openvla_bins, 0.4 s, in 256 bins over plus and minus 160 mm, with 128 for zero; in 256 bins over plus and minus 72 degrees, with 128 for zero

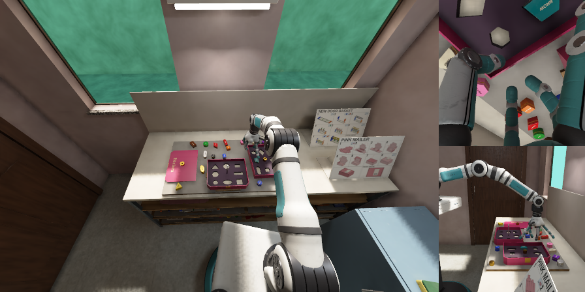R 226 5 1079, 0 66 75, -100 5 -5, 40, tips 0 -28 147, 107 -34 134, 16 23 147, -17 23 147, -112 -36 130. Base. Camera 921, 0 -65 -76

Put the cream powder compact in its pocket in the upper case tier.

128 128 127 128 128 128 66 128 128 128 128 128 128 128 128 128 128 128 128 128 128 128 148 123 128
